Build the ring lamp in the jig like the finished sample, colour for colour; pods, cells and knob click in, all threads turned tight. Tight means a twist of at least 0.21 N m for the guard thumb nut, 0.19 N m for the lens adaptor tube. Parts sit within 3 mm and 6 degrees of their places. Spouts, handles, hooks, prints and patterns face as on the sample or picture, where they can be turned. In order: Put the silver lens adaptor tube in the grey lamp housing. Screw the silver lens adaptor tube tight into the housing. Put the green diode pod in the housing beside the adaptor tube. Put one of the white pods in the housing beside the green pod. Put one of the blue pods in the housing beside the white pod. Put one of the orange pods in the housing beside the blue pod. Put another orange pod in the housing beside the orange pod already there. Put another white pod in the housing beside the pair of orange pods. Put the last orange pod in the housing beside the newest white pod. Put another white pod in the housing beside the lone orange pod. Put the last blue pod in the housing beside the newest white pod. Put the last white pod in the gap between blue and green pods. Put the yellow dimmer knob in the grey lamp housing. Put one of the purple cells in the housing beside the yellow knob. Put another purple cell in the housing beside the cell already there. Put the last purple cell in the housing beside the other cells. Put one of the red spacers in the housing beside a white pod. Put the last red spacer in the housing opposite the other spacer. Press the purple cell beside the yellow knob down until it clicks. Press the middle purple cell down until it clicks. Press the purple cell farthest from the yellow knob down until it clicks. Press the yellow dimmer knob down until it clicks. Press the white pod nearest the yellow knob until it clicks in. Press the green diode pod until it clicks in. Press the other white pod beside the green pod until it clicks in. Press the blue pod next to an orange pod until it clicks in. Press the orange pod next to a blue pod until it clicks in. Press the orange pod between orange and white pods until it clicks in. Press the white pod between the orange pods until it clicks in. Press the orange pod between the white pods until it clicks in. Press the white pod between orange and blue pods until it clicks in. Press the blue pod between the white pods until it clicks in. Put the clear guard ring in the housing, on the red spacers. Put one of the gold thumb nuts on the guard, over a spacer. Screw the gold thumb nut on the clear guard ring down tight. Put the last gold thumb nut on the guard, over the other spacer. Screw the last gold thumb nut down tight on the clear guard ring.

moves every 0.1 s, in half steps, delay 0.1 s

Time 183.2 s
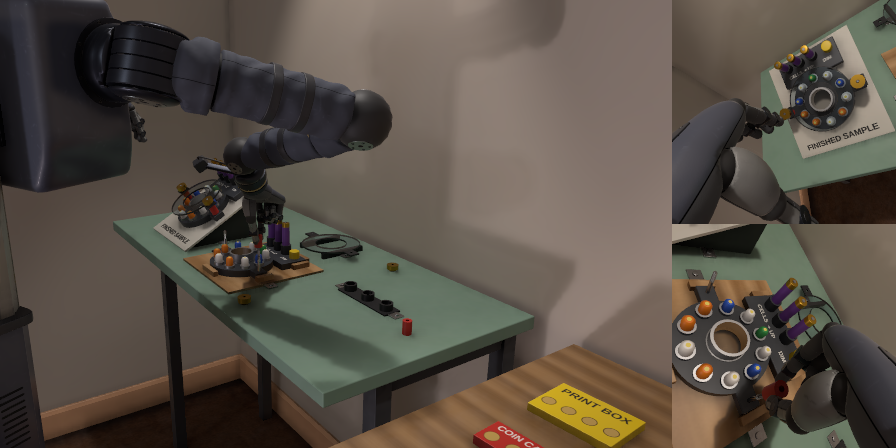C517 R454608580500600500528500596005t515532624i516559625m507545563r490542556l478541551e506535505 L366565634500600500434500425096t515512623i521394624m504394625r487393622l472396602e272523593

hold
hold
R503506500
R506510500
R504512499
R501508499
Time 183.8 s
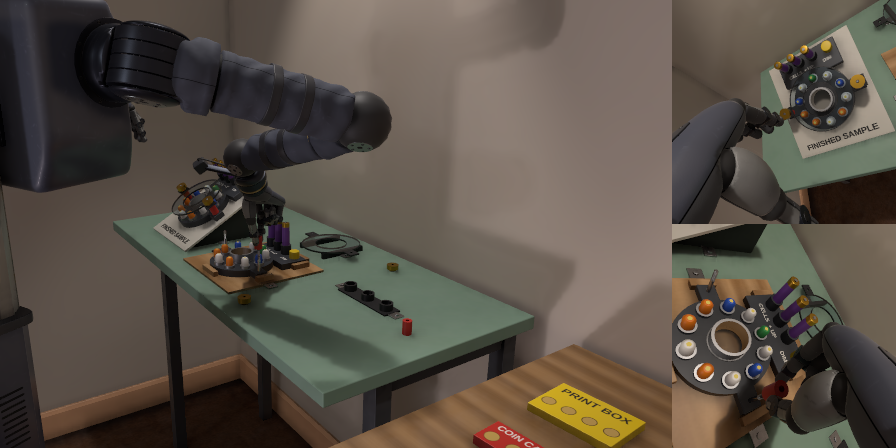C517 R455609580500600500528500596005t515532624i516559625m507545563r490542556l478541551e506536505 L366565634500600500434500425096t515512623i521394624m504394625r487393622l472396602e272523592

R500508500
R499510501
R499518499
R500526500
R500530500
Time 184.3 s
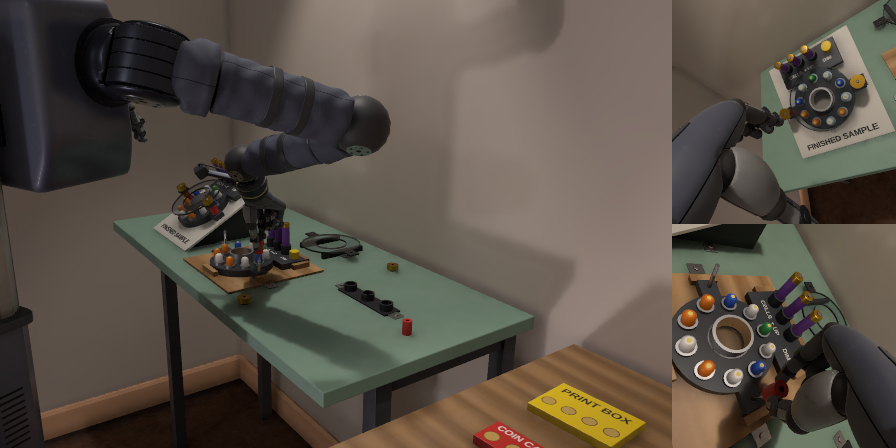C517 R455613580500600499528501596005t515532624i516559625m507545563r490542556l478541551e505538505 L366565634500600500434501425096t515512623i521394624m504394625r487393622l472396602e272523592

R500530500
R500530500e496510504
R500528500
R501522499
R500514500
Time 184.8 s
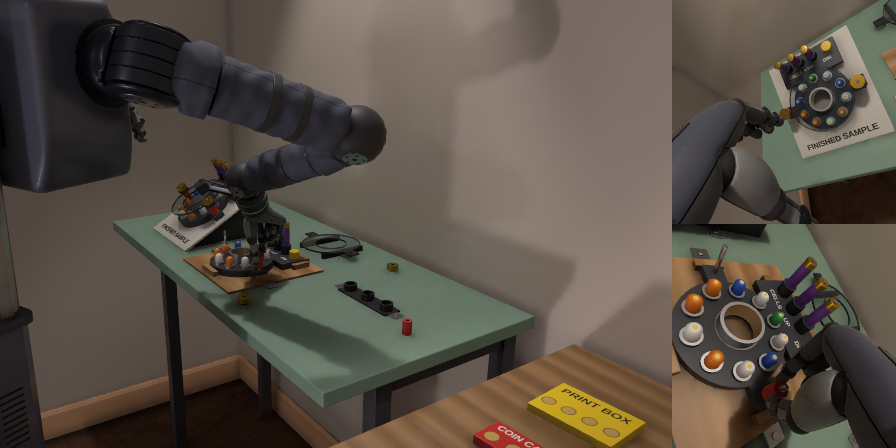C517 R455621580500600499528501596005t515532624i516559625m507545563r490542556l478541551e504542506 L366565634500600500434500425096t515512623i521394624m504394625r487393622l472396602e272524593

hold
R500500500t502515495r500501500
hold
hold
Rt501507498i501493498
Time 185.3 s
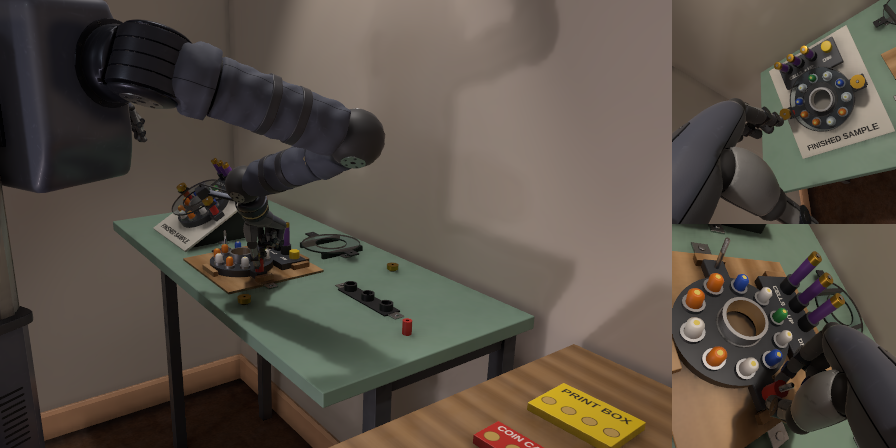C517 R455622580500600500528500596004t516532624i516559625m507545563r490543556l478541551e504542506 L366565634500600500434501425096t515512623i521394624m504394625r487393622l472396602e272524593

Rt499500500i500499500r500499500
Rt500498500i500501500
Rt500497500i500503500
Rt500497500i500504500
Rt499494500i499508500m500500502r500499502l500499501
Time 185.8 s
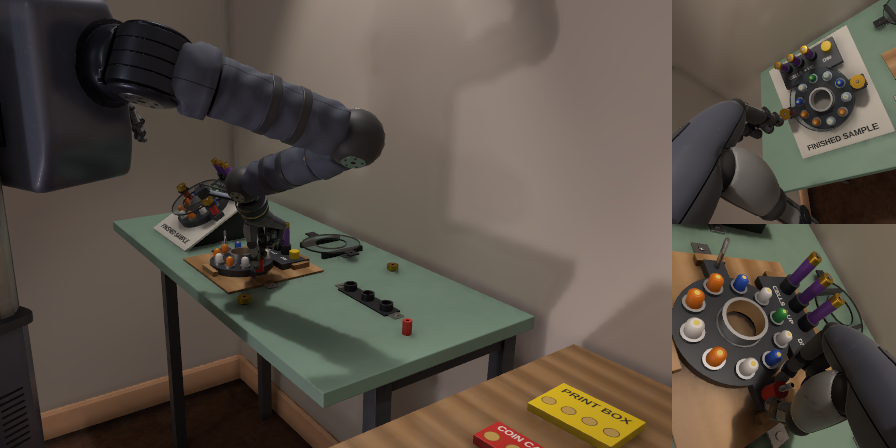C517 R455622580500600500528500596009t516529624i516561626m507545563r490542556l478541551e504542506 L366565634500600500434501425096t515512623i521394624m504394625r487393622l472396602e272524593

Rt499497500m500499505r500498503l500498505
Rt500498500m500499504r500499506l500499504
Rm500499506l501499503
Rm499501504r500500503l501500502
R510498490m499501504r500500502
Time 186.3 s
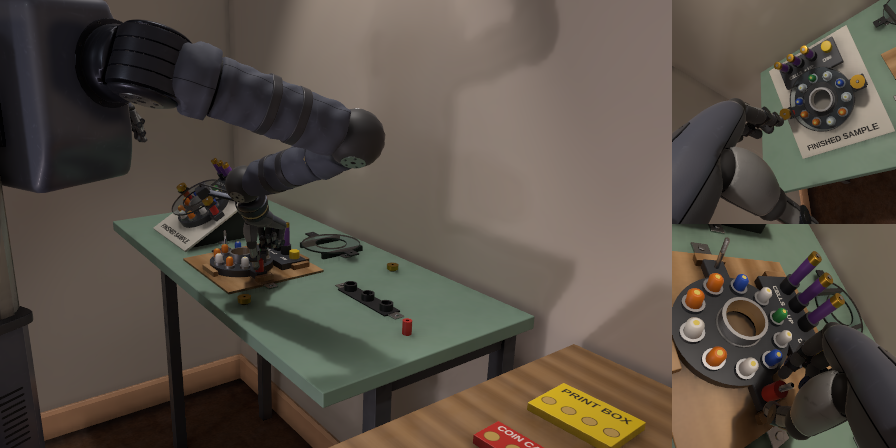C517 R455622580500600500528500596016t515525624i515569626m507543569r490540562l478540555e504542506 L366565634500600500434501425096t515512623i521394624m504394625r487393622l472396602e272524593

R527492476m500500502r500500502l500500502
R546486459m500500502r500500502
R562482446500496500500m500500502r500500502l500500502e531462426
R572482439m500500502r500500502e529454416
R573482437500496500500l501500502
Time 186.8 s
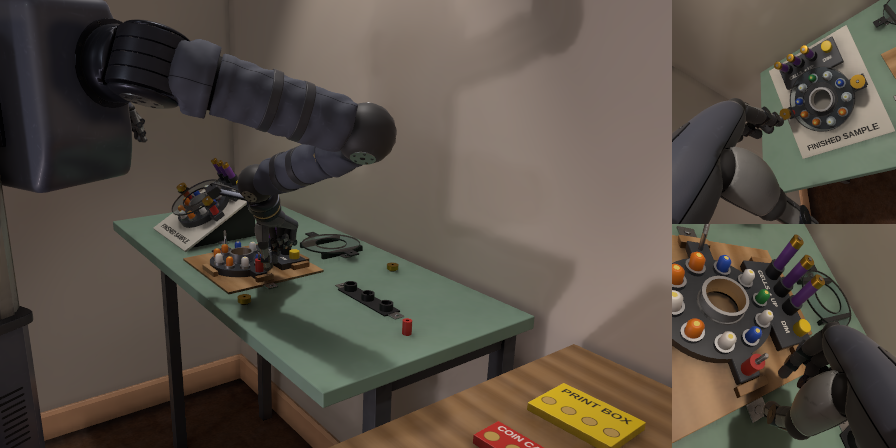C517 R465619570500600500527500596016t515525624i515569626m506544573r490540565l478539558e510535490 L366565634500600500434501425096t515512623i521394624m504394625r487393622l472396602e272523593

R573482437500494500500
R572482439500494500500
R573482437500496500500
R572484436500496500500
R572486436500496500500
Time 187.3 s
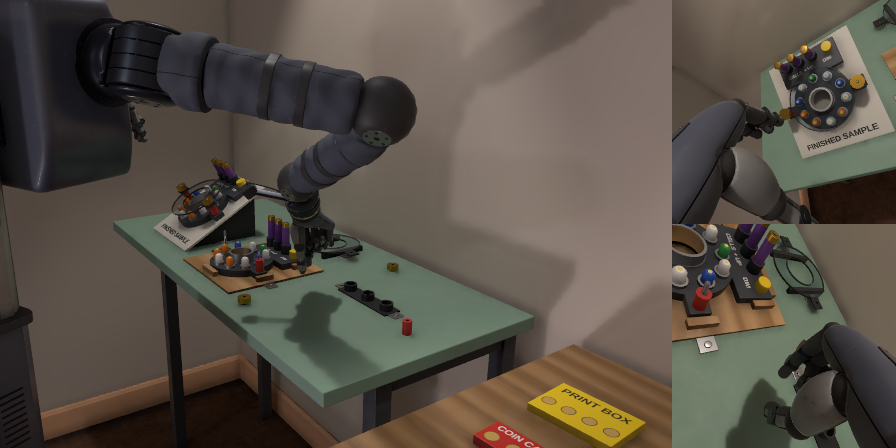C517 R485614553500600500522500597016t515525624i515569626m506544574r490540566l479539559e511524464 L366565634500600500434500425096t515512623i521394624m504394625r487393622l472396602e272523592

R575488439500496500500
R575488439500496500500
R573490437500494500500
R573492437
R574494436499496501500
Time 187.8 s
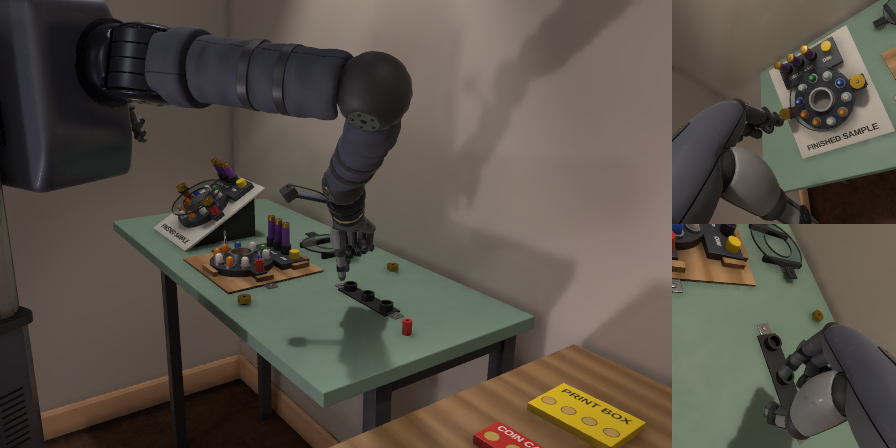C517 R504611536500600500518500598016t515525624i515569626m506544574r490540566l479539560e505517444 L366565634500600500434500425096t515512623i521394624m504394625r487393622l472396602e272523592

R574498436499494501500
R573500437500494500500
R572508439499494499500
R569520439499494499500e489502486
R558530450500494500500
